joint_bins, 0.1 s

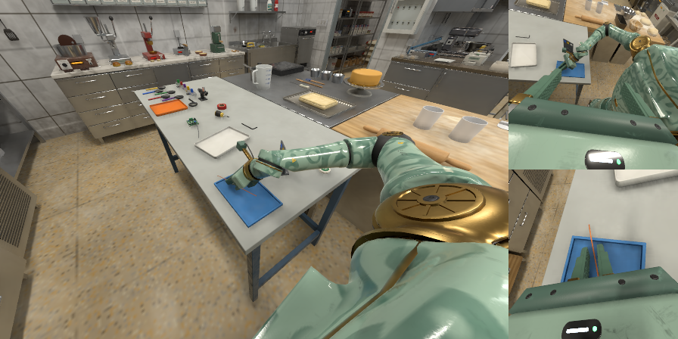R joints 56 70 -69 119 -160 51 38, 531 -294 23, 70 19 -69, 25 -97 -1, 15. L joints 97 23 -35 82 -97 119 -67, 442 56 451, -26 -83 -50, -96 28 5, 110. Torso joints 310. Camera 140 -56 473, 56 -50 -67, -67 -75 0

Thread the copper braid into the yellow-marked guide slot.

128 128 128 128 128 128 128 35 128 128 128 128 128 128 128 255 128
